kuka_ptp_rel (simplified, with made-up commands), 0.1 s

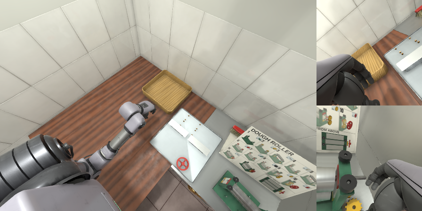R joints -20 37 87 9 -40 63, 363 -554 97, 8 11 -99, 72 -70 -2, 53, tips 15 13 124, 24 81 125, 5 80 125, -11 40 66, -27 37 60. L joints -15 6 125 4 -74 4, 390 291 218, 0 0 -100, -100 0 0, 33, tips 15 -23 124, 23 -71 126, 5 -71 126, -11 -40 66, -27 -37 59. Torso joints 746. Base. Head 43 63. Camera 206 43 939, 33 31 -89, 68 -73 0

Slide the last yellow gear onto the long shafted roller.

R: PTP_REL {A1 1.01, A2 -1.19, A3 -2.09, A4 -0.41, A5 1.19, A6 -1.06}
R: GRIP(52.9)
L: GRIP(33.3)
